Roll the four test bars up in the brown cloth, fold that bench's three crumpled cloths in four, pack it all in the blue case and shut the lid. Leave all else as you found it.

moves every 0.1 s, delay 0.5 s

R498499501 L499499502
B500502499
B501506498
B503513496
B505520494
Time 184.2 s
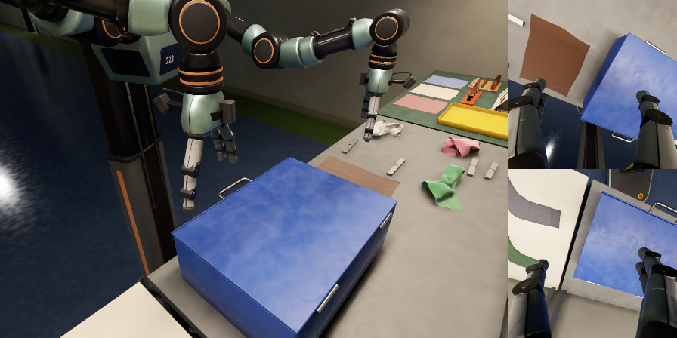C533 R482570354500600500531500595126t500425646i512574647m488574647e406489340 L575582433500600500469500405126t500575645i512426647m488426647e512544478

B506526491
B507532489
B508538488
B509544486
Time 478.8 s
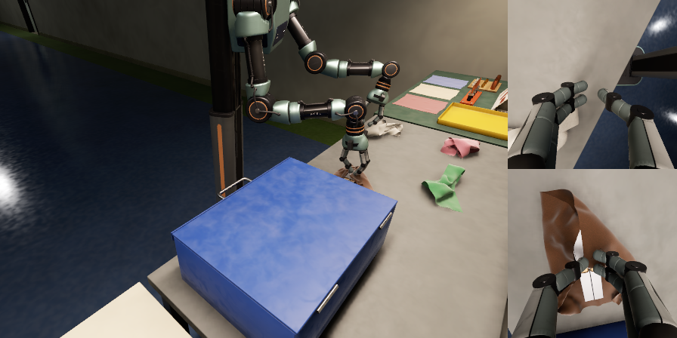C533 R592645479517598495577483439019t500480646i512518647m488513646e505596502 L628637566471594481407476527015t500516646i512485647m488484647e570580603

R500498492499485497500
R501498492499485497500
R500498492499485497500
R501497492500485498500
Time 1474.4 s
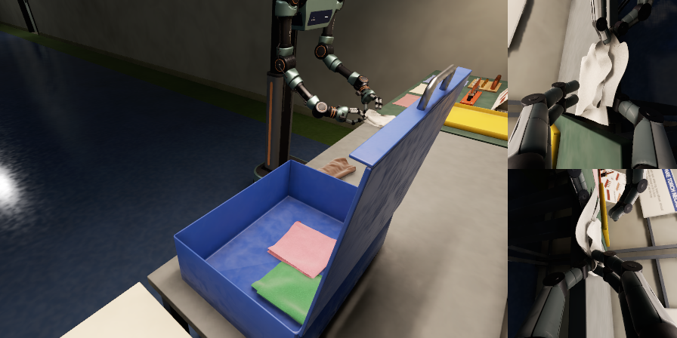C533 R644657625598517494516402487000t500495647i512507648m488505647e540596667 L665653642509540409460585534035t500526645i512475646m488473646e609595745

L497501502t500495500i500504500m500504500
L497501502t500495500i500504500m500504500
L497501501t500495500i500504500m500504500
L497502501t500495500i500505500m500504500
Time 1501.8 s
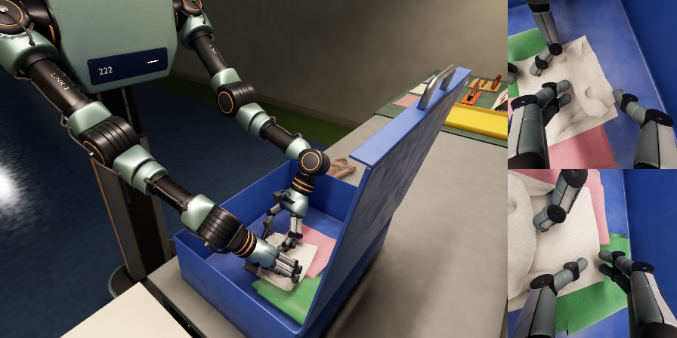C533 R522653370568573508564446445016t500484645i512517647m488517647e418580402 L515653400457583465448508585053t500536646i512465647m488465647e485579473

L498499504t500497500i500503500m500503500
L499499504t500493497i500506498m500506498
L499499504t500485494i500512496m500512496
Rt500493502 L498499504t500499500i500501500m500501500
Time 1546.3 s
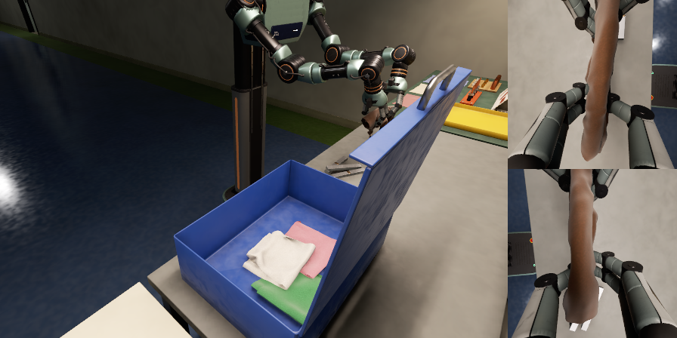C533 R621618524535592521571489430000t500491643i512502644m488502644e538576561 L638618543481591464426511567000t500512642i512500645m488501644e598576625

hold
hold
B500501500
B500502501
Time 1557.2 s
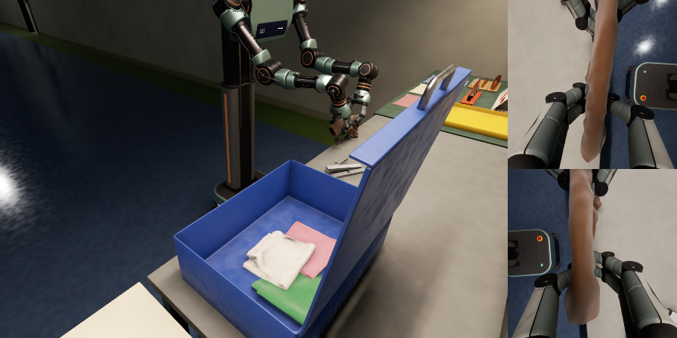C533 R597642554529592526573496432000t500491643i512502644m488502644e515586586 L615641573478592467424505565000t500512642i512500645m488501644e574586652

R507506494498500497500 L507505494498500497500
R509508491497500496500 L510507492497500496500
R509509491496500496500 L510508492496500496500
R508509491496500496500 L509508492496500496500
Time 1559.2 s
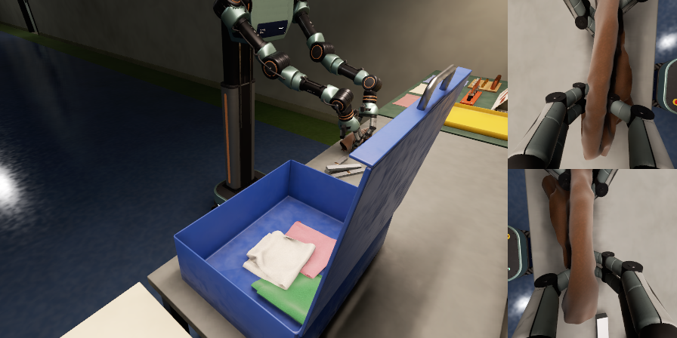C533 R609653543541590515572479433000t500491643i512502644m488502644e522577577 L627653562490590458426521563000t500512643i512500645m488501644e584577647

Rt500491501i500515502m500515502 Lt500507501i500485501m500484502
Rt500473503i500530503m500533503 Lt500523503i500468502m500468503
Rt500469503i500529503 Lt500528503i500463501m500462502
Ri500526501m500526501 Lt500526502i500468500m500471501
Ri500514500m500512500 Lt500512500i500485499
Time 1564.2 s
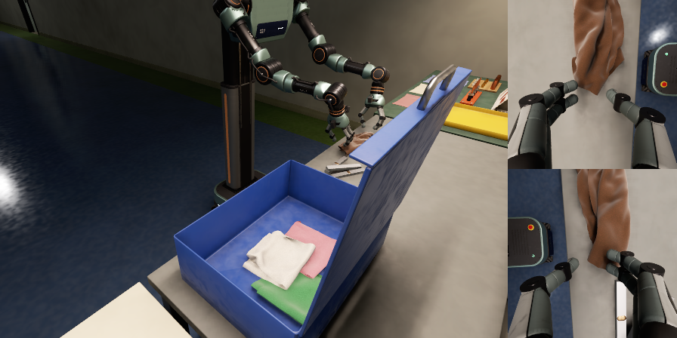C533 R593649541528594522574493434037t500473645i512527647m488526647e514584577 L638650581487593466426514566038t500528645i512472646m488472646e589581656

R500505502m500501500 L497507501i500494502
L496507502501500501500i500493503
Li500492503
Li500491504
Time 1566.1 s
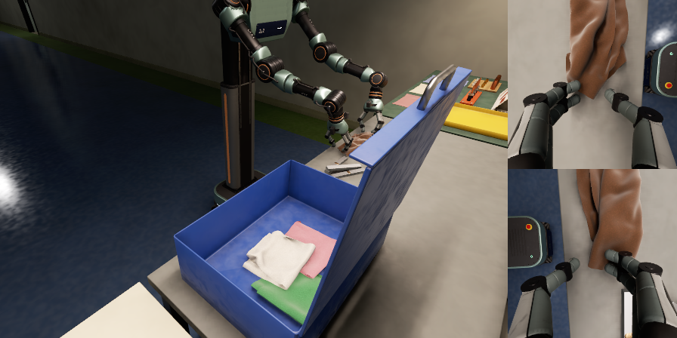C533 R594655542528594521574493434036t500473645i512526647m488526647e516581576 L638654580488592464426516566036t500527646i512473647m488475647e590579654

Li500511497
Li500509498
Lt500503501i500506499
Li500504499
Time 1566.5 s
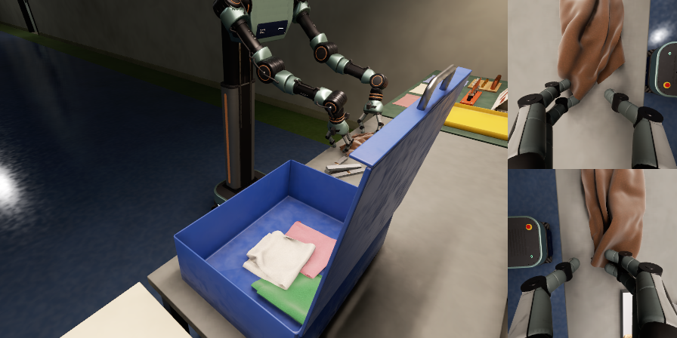C533 R594656541528594522574493434036t500473645i512526647m488526647e516582576 L638656580487593465426514566040t500526645i512462650m488474647e590579654

R499499501 Li500503499
hold
Lt500503501
Rt500502500i500498500m500497500 Lt500499501i500503500m500503500
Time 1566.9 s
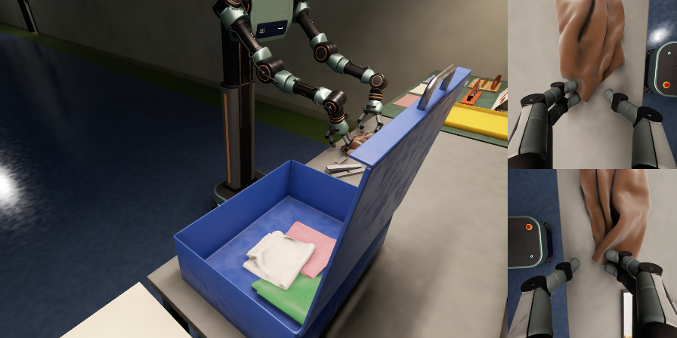C533 R594655542528594521574493434036t500473645i512526647m488526647e516582576 L638656580487593466426514566035t500526645i512473647m488474647e590579654

Rt500504500i500495500m500495500 L498497502t500496500i500505500m500505500
R500499501t500504500m500495500 L499494502t500495500m500505500
R501498500t500504500i500495500m500495500 L499493501t500494500i500505500m500505500
Rt500504500i500495500m500495500 L498495502t500494500i500505500m500505500
Rt500504500i500495500m500495500 L497498502t500494500i500504500m500505500
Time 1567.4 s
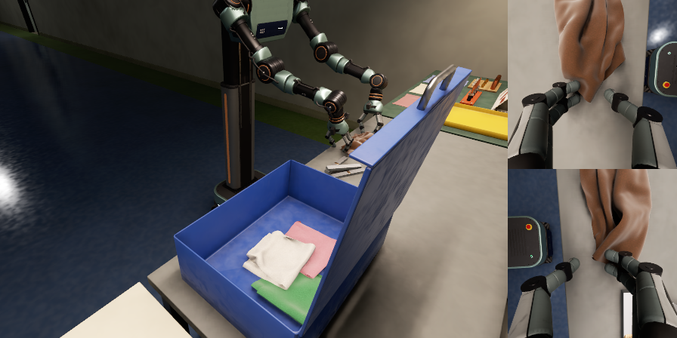C533 R594655542528594521574493434035t500473645i512525647m488526647e516582576 L638656580487593466426514566034t500526646i512475646m488475647e590579654

R499499501t500504500i500495500m500495500 L497499503t500494500i500505500m500505500
R500498500t500504500i500495500m500495500 L497499502t500494500i500505500m500506500
Rt500504500i500495500m500495500 L497500503t500494500i500505500m500506500
R500498501t500504500i500495500m500495500 L497501502t500494500i500505500m500506500
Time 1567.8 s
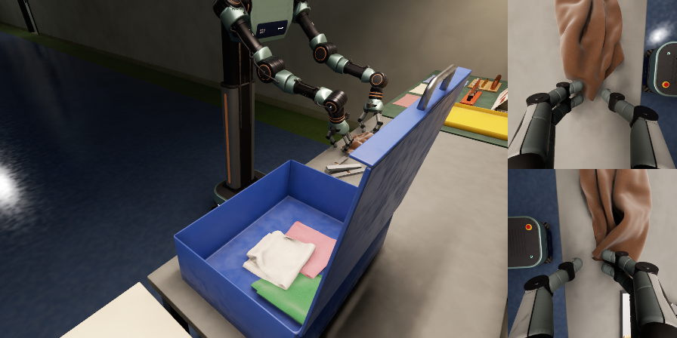C533 R595655541528594521574493434025t500478645i512520647m488520647e516581576 L638654581487593466426514566022t500520646i512481646m488481647e589580655

R500499501t500504500i500495500m500495500 L498501502t500494500i500505500m500506500
Rt500504500i500495500m500495500 L498501501t500494500i500505500m500506500
R500498500t500504500i500495500m500494500 L498501501t500494500i500505500m500506500
R501498500t500504501i500495500m500494500 L498502501t500494499i500505500m500506499
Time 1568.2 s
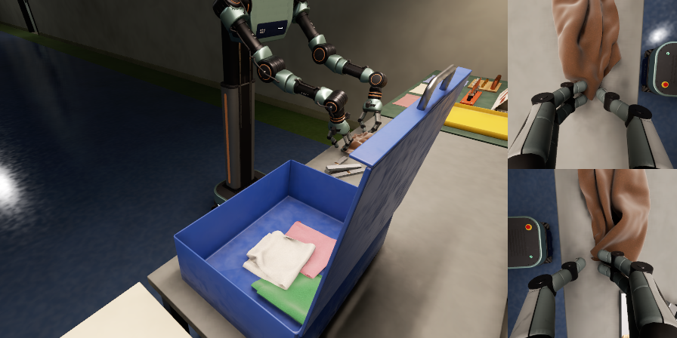C533 R595655541528594521574493434014t500483645i512514647m488514647e517581576 L637655581487593466426514566009t500513646i512486647m488487647e588581656

Rt500504501i500495500m500494500 Li500504500m500506499
Rt500505500i500495500m500494500 Lt500496499i500504500m500506499
Rt500506500i500494500 Li500504500
Rt500506500 Lt500492496i500505498m500506497
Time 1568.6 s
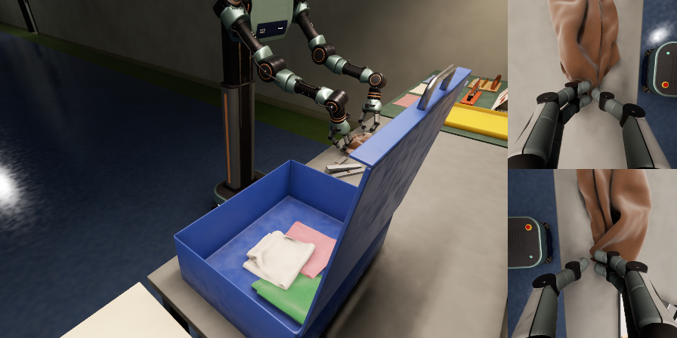C533 R595655541528594522574493434004t500487645i512509647m488508647e517580575 L637655582487593465426514566000t500506646i512491646m488493647e588581656

Rt500506499 Lt500482490i500512494m500514493
Rt500504498i500496498m500496498 Lt500474483i500519490m500520488
Rt500512494i500490495m500490495 Lt500474483i500520490m500520488
Rt500520488i500483491m500483491 Li500519490
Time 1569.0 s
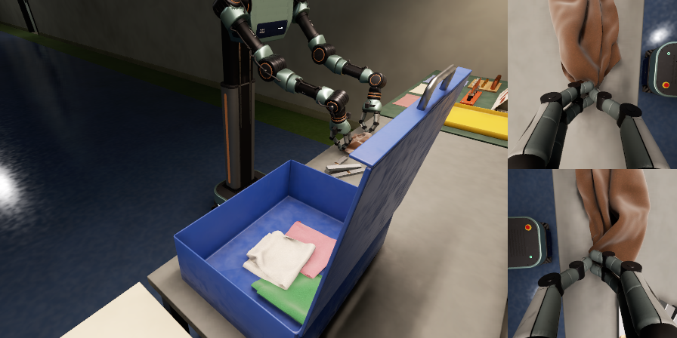C533 R596655541528594521574493434000t500492646i512503647m488502647e518580575 L637655581487593465426515566000t500504646i512494647m488497647e588581656

Rt500527483i500478487m500478487 Lt500481487i500511494m500518490
Ri500479488
hold
Rt500523485
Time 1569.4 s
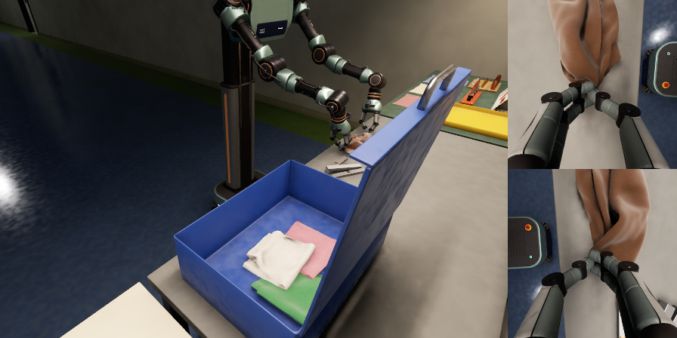C533 R596655541528594521574493434000t500494646i512502647m488502647e518580575 L636656582487593466426514566000t500496642i512502643m488500646e588581656

R498498502
hold
R498498502m500481489
hold
hold
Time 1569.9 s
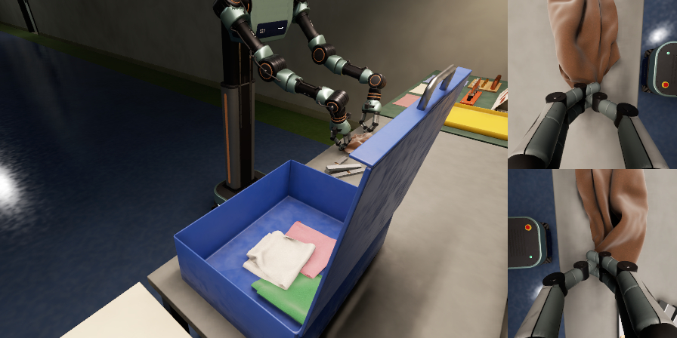C533 R596655541528594521574493434000t500498644i512499646m488500646e518580575 L636656582487593466426514566000t500496642i512503643m488500645e588581656

hold
hold
hold
hold
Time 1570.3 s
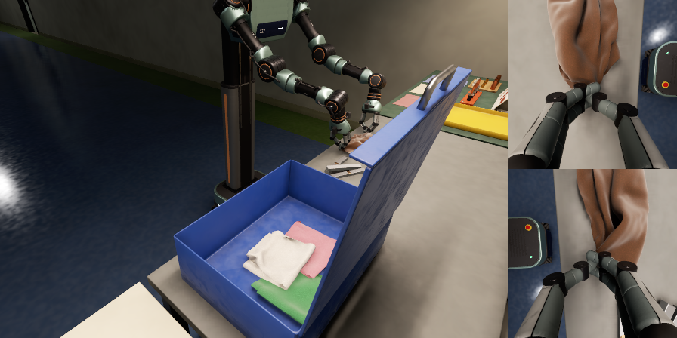C533 R595655541528594521574493434000t500498644i512499646m488499646e517580576 L636656582487593466426514566000t500496642i512503643m488500645e588581656

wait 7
R499495501 L499495501
R499492500 L499492500
R499490500 L499490500
R499490500 L499490500
R499490501 L499490501
R500491501t500497501i500505500m500505500 L500490500
R499494501t500496501i500506501m500505501 L499493500
Rm500505501 Lt500509503i500491504m500496501
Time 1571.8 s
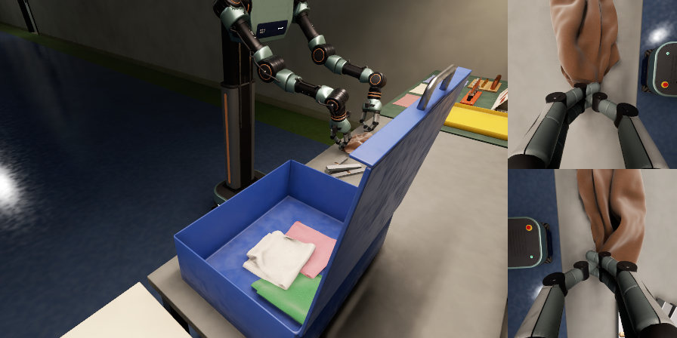C533 R596652541528594521574493434000t500498644i512499646m488499646e517581576 L636654581487593466426514566000t500496642i512503643m488500645e588582656

Rt500499500i500501500m500501500 L499499501
hold
Rt500500499 Lt500501500i500497501m500502499
hold
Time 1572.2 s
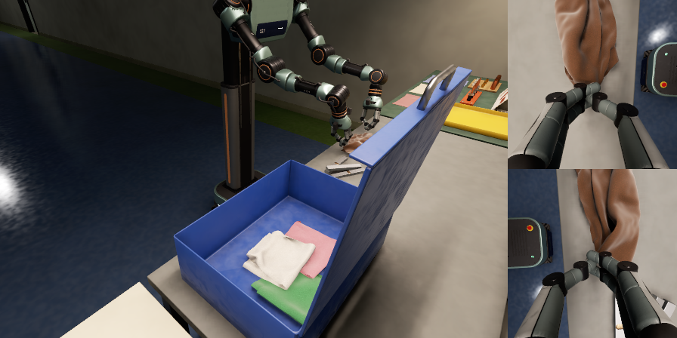C533 R596649541528594521575493434000t500496645i512503646m488503646e517581576 L637650581487593466426514566000t500496642i512503643m488500645e587582656

Rt500501500m500500499 Lt500504501i500494502m500501500
Rt500501500i500499500m500499500 Lt500506502i500492503m500498501
Rm500499500
Rm500499500 Lt500506502
Ri500500499m500500499
Rt500500499 Lt500506501
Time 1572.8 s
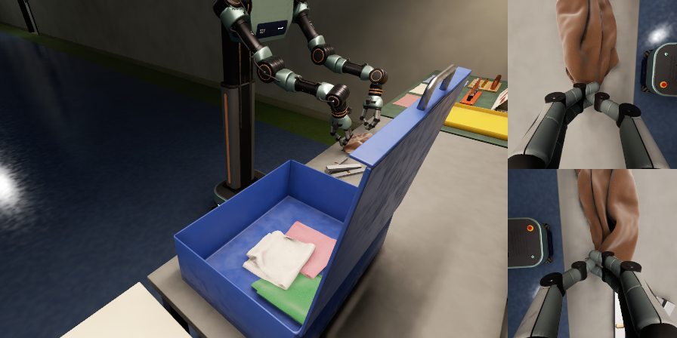C533 R596649541528594521574493434000t500496644i512503646m488503646e517581576 L637650581487593466426514566000t500500642i512502643m488498646e587582656

hold
Li500491504
R500498502499500500500t500496501i500505501m500504501 L496498501501500500500t500510502i500486504m500493501
R501498503t500484502i500516502m500516502 L493497500502500499500t500520503i500477505m500483502
R501498504499501501500t500475501i500520501m500524501 L491497500502500499500t500529503i500471505m500478502
R501498503498501501500t500477500i500522500m500522500 L490497500503499499500t500529504i500472506m500478502
R502498503498500501500t500486500 L491497501t500516501i500482502
R502498504m500507500 L491497500503500499500t500505501i500492501m500493500
R502497504499500501500 L491497500503500499500t500500501i500497500m500498499
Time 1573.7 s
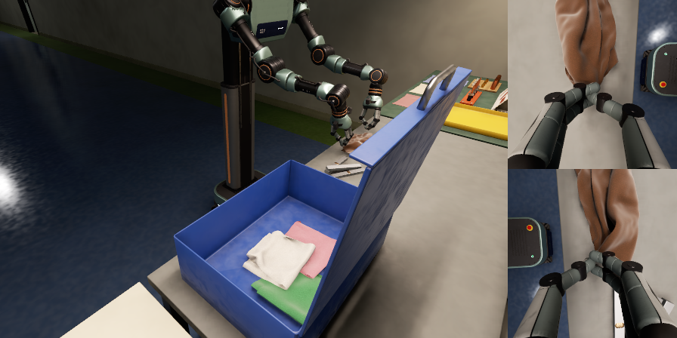C533 R596649541528594521575493434000t500491645i512508647m488508646e517582577 L636650581487594467426513566000t500502640i512502641m488494646e586582656

R501498504498500501500i500501500m500501500 L491497499503500499500m500500499
R501498503498500501500t500501500 L491497501t500498500i500501499m500501499
R501498504 L491497501502500500500
R501498503499500501500m500499500 L491499500503500500500i500501500m500501500
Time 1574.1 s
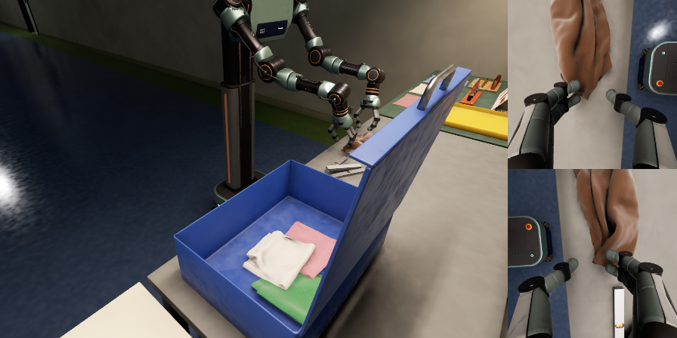C533 R597649542526595519574493433042t500470645i512529647m488529647e518581578 L632650581489595470426512566040t500530644i512473647m488473648e583584655

R501500503 L492499499502500499500t500499500i500501500
R501503502499500500500 L495502500
R499505502 L497505501501500500500
R498507502 L498507501t500499501i500501500m500501500
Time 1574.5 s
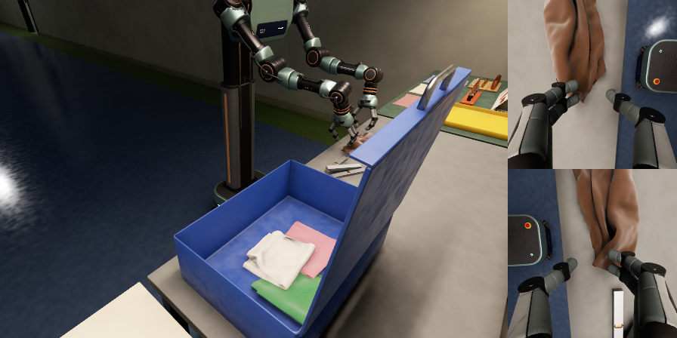C533 R598649544525595517574492433043t500470645i512530647m488530647e519581580 L629649581489596474426510566038t500528645i512473647m488474647e580585654

R499508501 L499507501
R499508500 L499508501
R499508501 L500508501t500499500
R499508501 L499508501
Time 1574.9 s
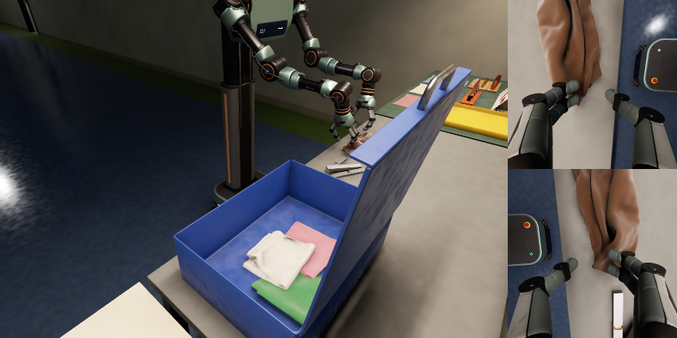C533 R599650544524596516574492434042t500470645i512530647m488529647e519581580 L627650581490597476426509567036t500527645i512474647m488474647e579585653

R499507501 L499508501
R499504501
R499501501 L499501501
Rm500501500
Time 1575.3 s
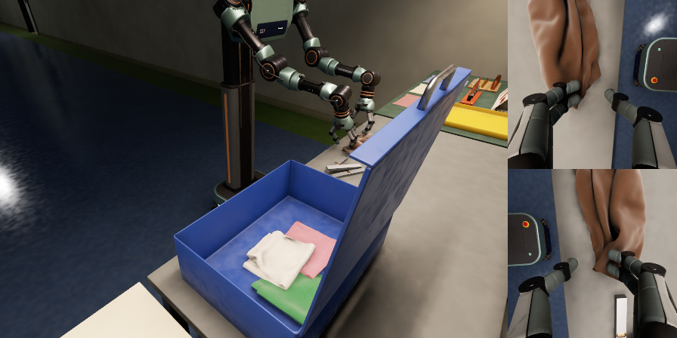C533 R598654544524596516574492434042t500470645i512530647m488529647e520580579 L627654581490597476426508567035t500527646i512474647m488475647e579584653

hold
hold
hold
hold
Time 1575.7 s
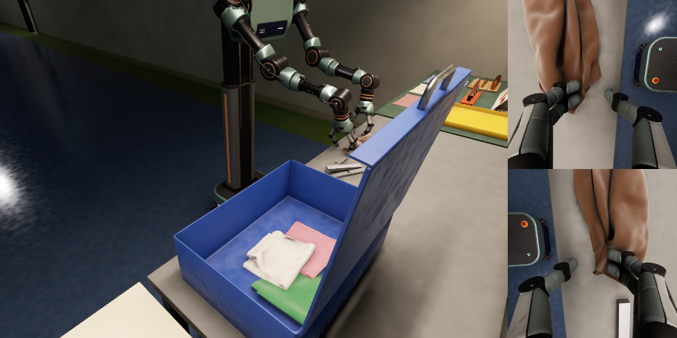C533 R599656544524596516574492434042t500470645i512530647m488528647e520579579 L627656581490597476426509567034t500526646i512475647m488475647e580584653

L500500500
Rt500499501
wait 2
Rt500505500i500495500m500496500 Lt500495500i500506500m500506500
hold
Rt500506500i500495500m500495500 L500501500t500495500i500506500m500506500
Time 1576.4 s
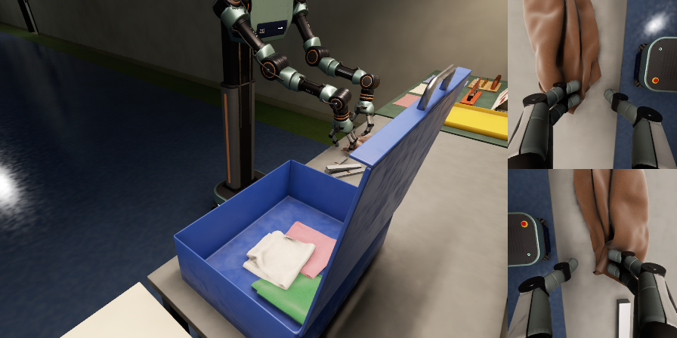C533 R599656544524596516574492434042t500470646i512530647m488529646e521579578 L627656581490597476426508567034t500526646i512475647m488475647e580584652

Rt500506500i500495500m500495500 Lt500495500i500506500m500506500
Rt500505500i500495500 Lt500495500i500506500m500506500
Rt500506500i500495500m500496500 Lt500495500i500506500m500506500
Rt500505500i500495500m500496500 Lt500495500i500506500m500506500
Rt500505500i500495500m500496500 L499500501t500495500i500506500m500506500
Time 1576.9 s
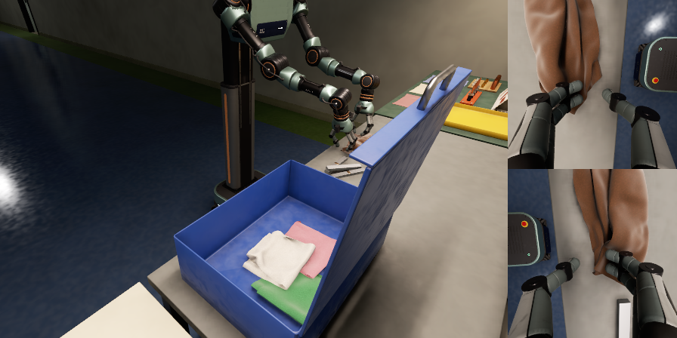C533 R599656544524596516574492434034t500474646i512525647m488526646e521579578 L627656581490597476426508567025t500522645i512480647m488480647e580583652

Rt500505500i500495500m500496501 Lt500495500i500506500m500506500
Rt500505500i500495500m500496501 Lt500495500i500506499m500506499
Rt500505500i500495500m500496500 Lt500495500i500506499m500506499
R498501502t500505500i500495500m500495500 Lt500495500i500506500m500506500
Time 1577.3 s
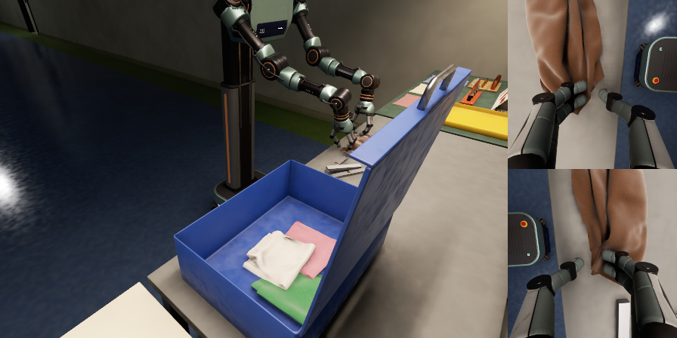C533 R599656544525596515574492434023t500481646i512520647m488522646e521579578 L627656580490597476426509567013t500516645i512486647m488486647e580583652

Rt500505500i500495500m500495500 Lt500495500i500505500m500505500
Rt500505500i500495500m500495500 Lt500495500i500505500m500505500
Rt500505500i500495500m500495500 Lt500495500m500506500
Rt500505500i500495500m500495500 Lt500495500
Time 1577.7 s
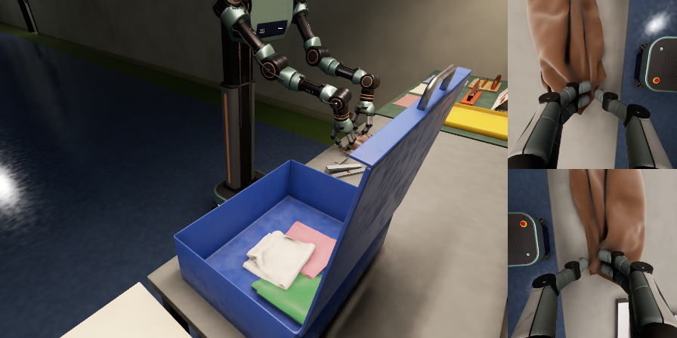C533 R599656544525596515574491434012t500487646i512514647m488518647e520579578 L627656580490597476426509567001t500510645i512493647m488491647e580583652

Rt500506500i500495500 Lt500491496i500508497m500508497
Ri500494500m500495500 Lt500481489i500516492m500516492
Ri500494499 Lt500473482i500523487m500523487
Rm500495500 Lt500475484
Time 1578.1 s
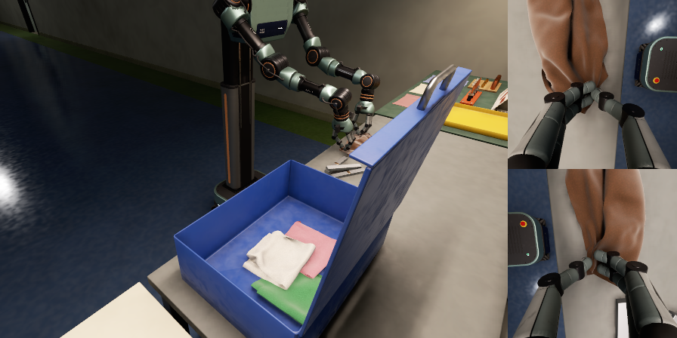C533 R599656544525596515574491434001t500492646i512509647m488513646e521579578 L627656580490597476426509567000t500506646i512497647m488495647e580583652

Ri500496499m500495500
Rt500504498i500497499m500498500 Lt500478486i500519489
Rt500515492i500489495m500491496
Rt500524486i500482490m500484492
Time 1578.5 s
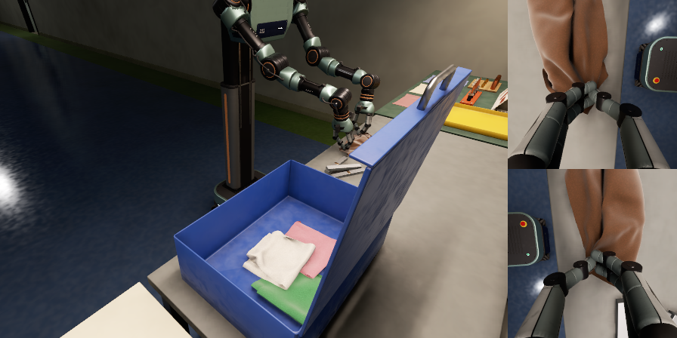C533 R599656544525596515574491434000t500496646i512504648m488510647e521579578 L627656580490597476426509567000t500501644i512500646m488500646e580583652

Rt500527482i500478487m500480489
Ri500479488
hold
Rt500524484m500482491 L499501501
hold
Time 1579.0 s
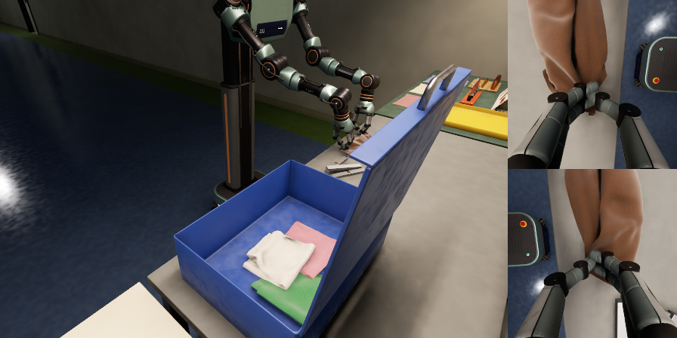C533 R599656544525596515574491434000t500497646i512503647m488508646e521579578 L627656580490597476426509567000t500500644i512501646m488500646e580583652

R499501501
hold
L500501500
hold
R498502500
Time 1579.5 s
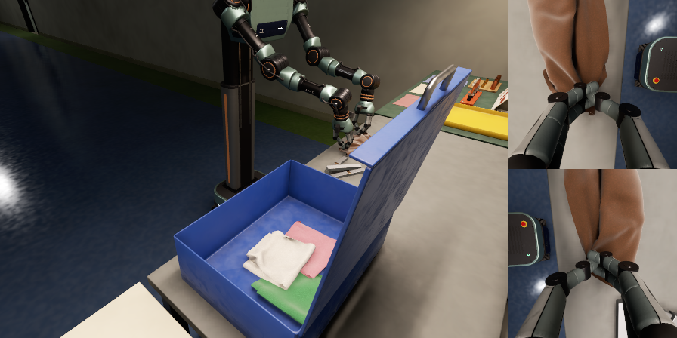C533 R599656544525596516574492434000t500500645i512501646m488507645e521579578 L627656580490597476426509567000t500500644i512501646m488500646e580583652

L499502501
hold
hold
hold
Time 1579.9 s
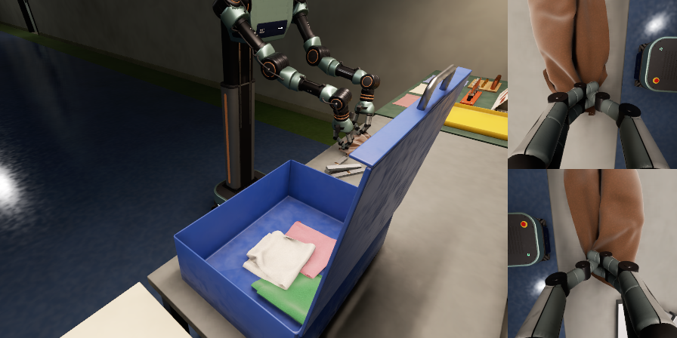C533 R599656544525596516574492434000t500500645i512501646m488507645e521579578 L627656580490597476426509567000t500500644i512501646m488501645e581583652

R498502501500500501500
hold
hold
hold
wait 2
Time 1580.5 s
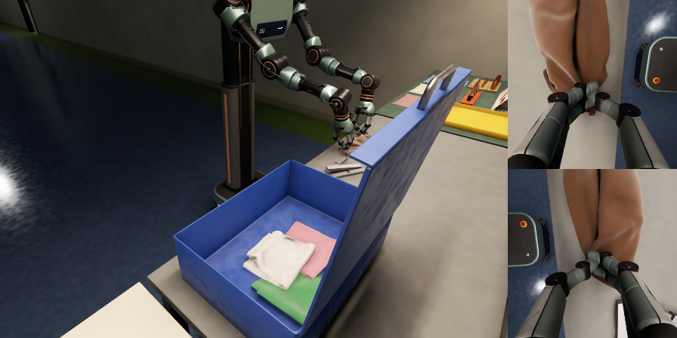C533 R599656544525596515574492434000t500500645i512500646m488507645e521578578 L627656580490597476426509567000t500500644i512501646m488501645e581583652

hold
R498501501
hold
hold
Lm500517490
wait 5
R495502503 L498501503
R493502505 L496501505
R491501507 L495501506
R491501508 L494501506
R492502508 L494502506
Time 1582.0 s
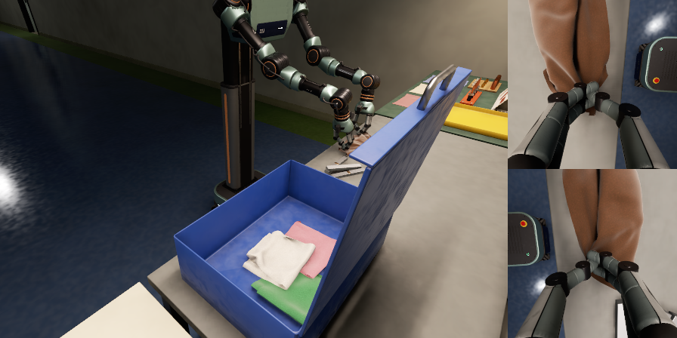C533 R599656544524596515574492434000t500500645i512500646m488507645e521578578 L627656580490597476426509567000t500500644i512501646m488501645e581583652

R492502507 L494502506
R492501507 L495501506
R492501507 L495501506
R492502507 L495502506
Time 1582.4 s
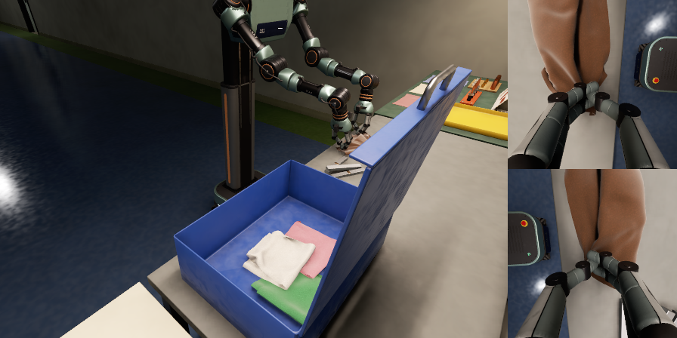C533 R597656546524596515574491434000t500500645i512500646m488507645e518582581 L626656582490597476426509567000t500500644i512501646m488501645e579585654

R492502507 L494502506
R492501507 L494501506
R492501506 L494501506
R492501506 L495501506
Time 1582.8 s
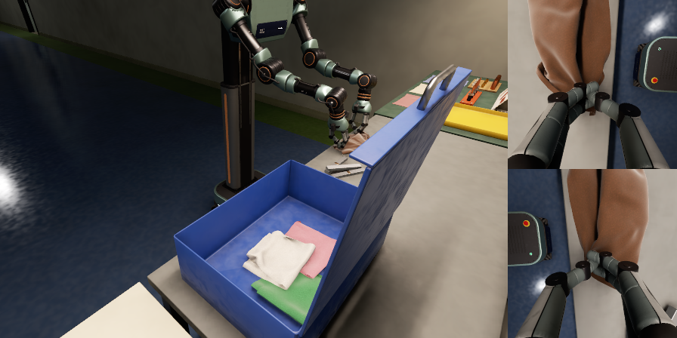C533 R594656548524596515574492434000t500500645i512500646m488507645e516585584 L624656583490597476426509567000t500500644i512501646m488501645e577587655

R493499506 L495499505
R495494504 L496494504
R497487502 L498487502
R499482501 L499482501t500484490i500515492m500512493
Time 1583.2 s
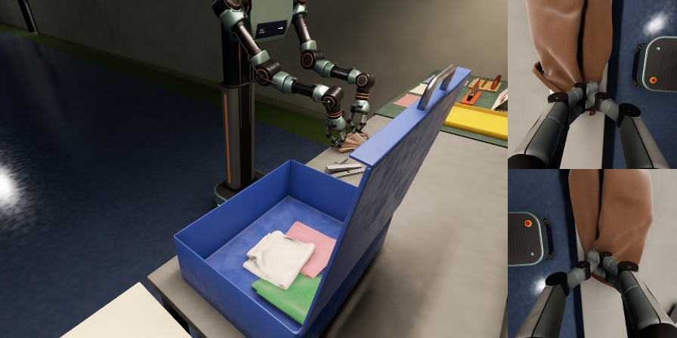C533 R592656550524596515574492434000t500500645i512500646m488507645e513588587 L623656585490597476426509567000t500500644i512501646m488501645e574589657

R499482501 L499482500t500489494i500510495m500507496
R499488501 L499488501t500492496i500508496m500506498
Lm500506497
hold
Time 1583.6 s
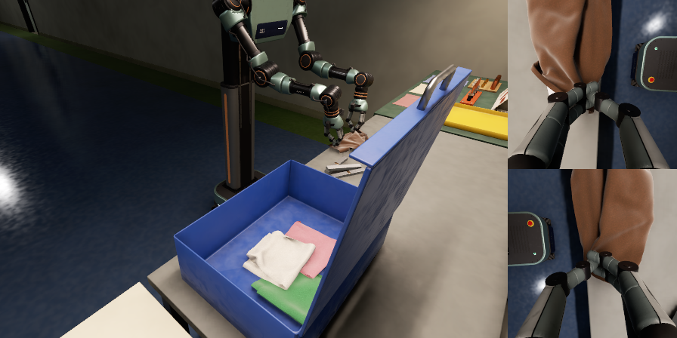C533 R590654551524596515574492434000t500500645i512500646m488507645e512590589 L621654587490597476426508567000t500500644i512501646m488502645e572591658

hold
hold
hold
hold
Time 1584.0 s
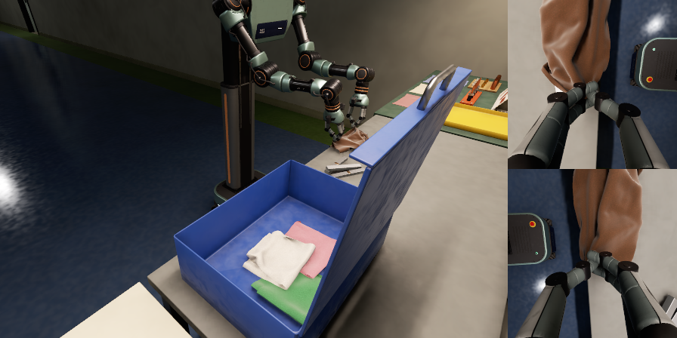C533 R590649552524596515574492434000t500500645i512500646m488507645e512590590 L621649587490597476426509567000t500500644i512500647m488501646e572591658

R500499500
hold
hold
R499500501
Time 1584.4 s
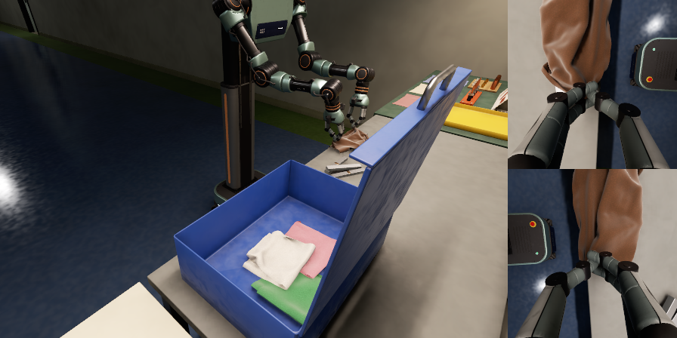C533 R590649552524596515574492434000t500500645i512500646m488507645e512590590 L621650587490597476426508567000t500500644i512500647m488501646e572591658

hold
R501497499 L501496499
R504492496500500499500 L505492496499500500500
R506488493 L508489493498500500500
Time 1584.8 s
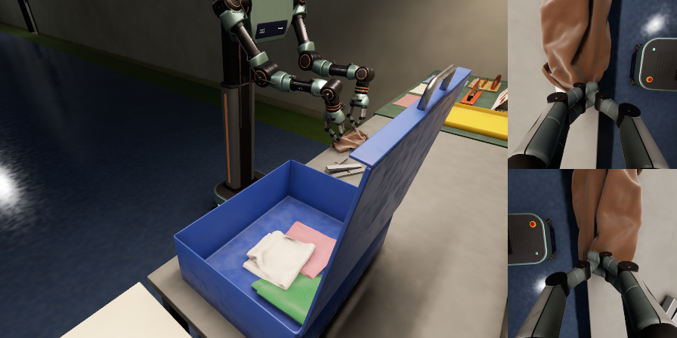C533 R590649551524596515574492434000t500500645i512500646m488507645e512590590 L621650587490597476426508567000t500500644i512500647m488501646e572591658

R507487492500500499500 L509488493498500501500
R507488492500500499500 L508488494498500501500
R507488492499500498500 L509487494498500501500
R508487492 L509488493498500501500
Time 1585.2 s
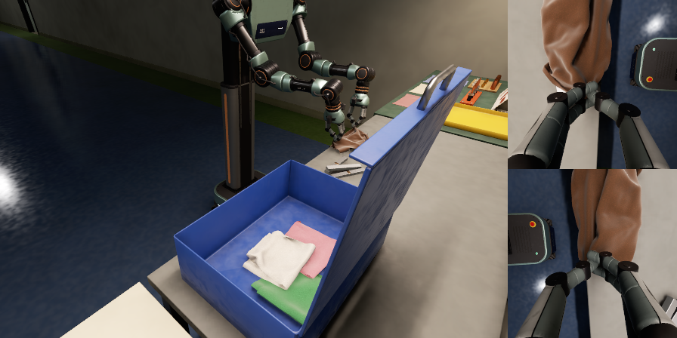C533 R591648551524596516574492434000t500500645i512500646m488507645e513589589 L622648586490597476426509567000t500500644i512500647m488501646e573590657

R508488491500500498500 L510488493497500500500t500489494i500511495m500508496
R509489490500500497500 L510489492497500499500t500487493i500513494m500510495
R510491489499500497500 L511491491497500499500t500485491i500515492m500512494
R511491490499500497500 L512490490497500499500t500505501i500496500m500495501
